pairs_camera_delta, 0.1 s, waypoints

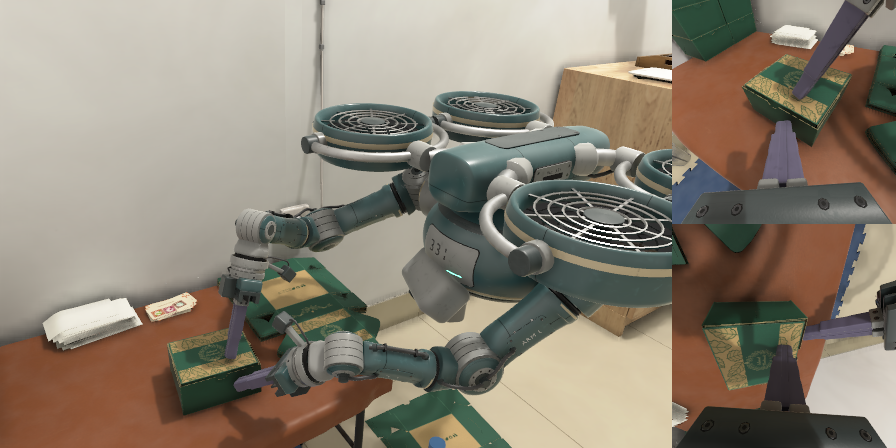R -189 229 954, -20 98 2, 44 11 -89, 0. L -163 280 929, -77 36 53, 40 -39 83, 0. Camera 1077, 3 -90 -44

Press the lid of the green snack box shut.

R: position x=+0 y=-1 z=+0 | L: position x=+0 y=+0 z=-1 rotation rx=+0.2 ry=+0.2 rz=+0.4
